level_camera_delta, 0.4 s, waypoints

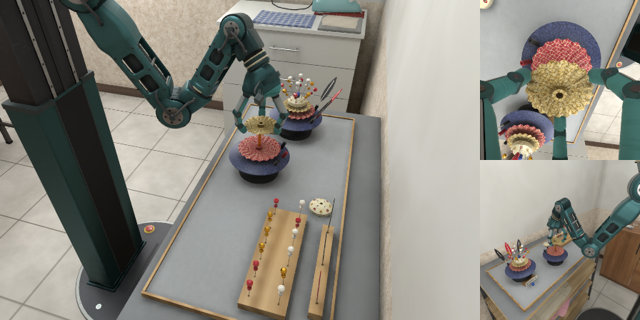R 49 504 773, 1 100 0, -81 1 59, 80, tips 0 -49 152, 42 24 152, -42 24 152. Base. Camera 675, -1 63 78, 100 1 0

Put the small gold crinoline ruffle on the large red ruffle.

R499505499500500501485t500508499i489494498m511494498 B500500500
